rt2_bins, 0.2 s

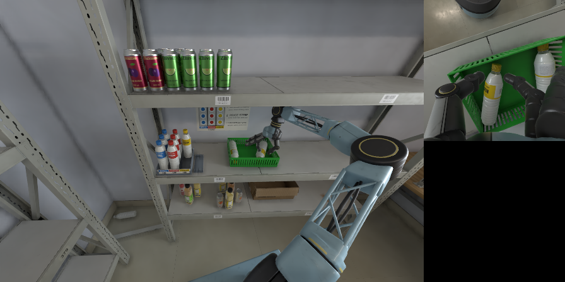R 675 -368 1053, -4 21 -98, 57 81 15, 40, tips 0 -33 176, 30 123 158, 0 31 178, -30 125 156. Base. Head -15 34. Camera 25 179 1650, 80 -22 -56, -27 -96 0

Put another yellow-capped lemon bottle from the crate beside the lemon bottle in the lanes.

0 132 135 108 132 144 119 188 128 128 128 128 128 128 128 128 128 128 128 128 128 128 128 128 128
